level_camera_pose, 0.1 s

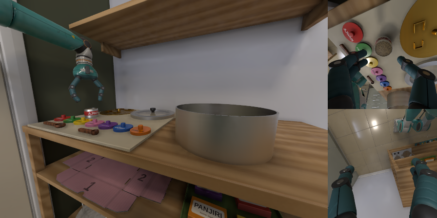R 387 -100 -170, 0 100 0, -82 -1 57, 126, tips 0 -75 146, 12 74 147, -12 74 147. L -337 26 496, 12 98 -13, 70 0 72, 68, tips 0 43 145, 12 -42 146, -12 -42 146. Base. Head 34 9. Camera 121, 0 15 99, 100 0 0
R597475207500600500418499557126t500500500i500500500m500500500 L416506374512598487570500572068t500500500i500500500m500500500 B500500500 E500500

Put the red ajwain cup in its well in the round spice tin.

L416507374512598488570500572068i500499500
